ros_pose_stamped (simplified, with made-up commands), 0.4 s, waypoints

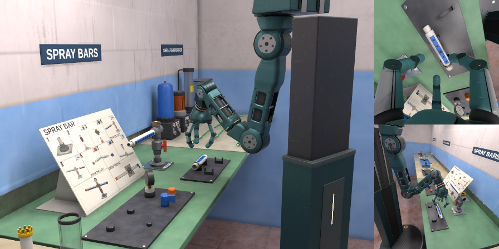R 405 59 113, 6 4 -100, -89 46 -4, 58, tips 0 -38 152, 32 19 153, -32 19 152. Base. Camera -782 1040 504, 77 -60 -20, -62 -79 -1
pose: {position: {x: 0.4049, y: 0.0587, z: 0.1129}, orientation: {x: -0.520, y: 0.854, z: 0.002, w: 0.038}}
gripper: {position: 0.0583}
thumb: {thumb_x: 0.0000, thumb_y: -0.0375, thumb_z: 0.1525}
index: {index_x: 0.0325, index_y: 0.0187, index_z: 0.1526}
middle: {middle_x: -0.0323, middle_y: 0.0187, middle_z: 0.1523}
base: {forward: 0.0000, left: 0.0000, turn_left: 0.000}

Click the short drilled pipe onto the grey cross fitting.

pose: {position: {x: 0.4049, y: 0.0587, z: 0.1068}, orientation: {x: -0.520, y: 0.853, z: 0.002, w: 0.038}}
thumb: {thumb_x: 0.0000, thumb_y: -0.0376, thumb_z: 0.1525}
index: {index_x: 0.0325, index_y: 0.0186, index_z: 0.1527}
middle: {middle_x: -0.0322, middle_y: 0.0191, middle_z: 0.1522}
